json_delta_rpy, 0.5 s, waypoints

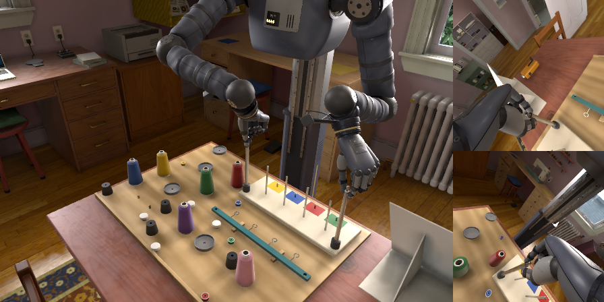R 313 33 222, 0 0 -100, -96 -27 0, 0, tips 14 36 125, 16 59 126, 6 43 74, -10 40 66, -22 39 60. L 352 369 222, 1 0 -100, -48 -88 0, 3, tips 15 -32 125, 16 -57 126, 6 -44 74, -10 -40 66, -22 -39 59. Base. Camera 1048 582 746, -65 -56 -52, -65 76 -1

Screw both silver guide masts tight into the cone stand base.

{"right": {"position": {"x": 0.7, "y": 0.0, "z": -0.9}, "rotation": {"roll": 0.0, "pitch": 0.0, "yaw": -41.4}, "thumb": {"thumb_x": 2.0, "thumb_y": 11.3, "thumb_z": -4.1}, "index": {"index_x": 2.2, "index_y": -14.2, "index_z": -4.5}, "middle": {"middle_x": 0.0, "middle_y": 0.1, "middle_z": -2.9}, "ring": {"ring_x": 0.0, "ring_y": 0.0, "ring_z": -3.0}, "little": {"little_x": 1.0, "little_y": 0.0, "little_z": -3.0}}, "left": {"position": {"x": 1.6, "y": -1.3, "z": -1.3}, "rotation": {"roll": 0.3, "pitch": 0.4, "yaw": -41.5}, "grip": 0.00, "thumb": {"thumb_x": 1.7, "thumb_y": -12.5, "thumb_z": -3.2}, "index": {"index_x": 2.2, "index_y": 11.4, "index_z": -3.9}, "middle": {"middle_x": 0.0, "middle_y": 0.0, "middle_z": -3.0}, "ring": {"ring_x": 0.0, "ring_y": 0.0, "ring_z": -3.0}, "little": {"little_x": 1.0, "little_y": 0.0, "little_z": -3.0}}, "base": {"forward": 0.1, "left": 0.0, "turn_left": 0.0}}
